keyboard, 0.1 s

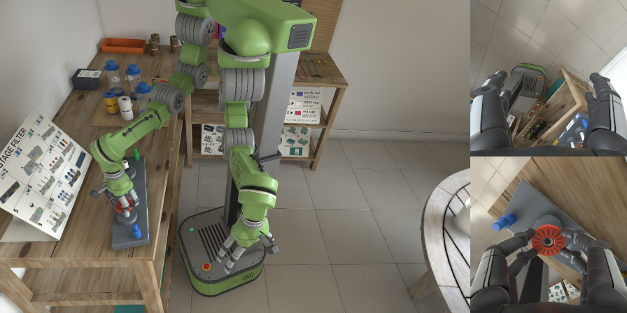R -321 850 642, 0 100 0, -80 0 60, 39, tips 19 -28 146, 18 26 146, -18 26 146, -18 -27 146. L 87 743 421, 0 100 0, -82 0 -58, 126, tips 18 74 147, 18 -74 147, -18 -74 147, -18 74 147. Base. Camera 965, 5 68 73, 100 -8 0

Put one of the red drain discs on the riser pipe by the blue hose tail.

R> f2 x15 ring 0 1 0
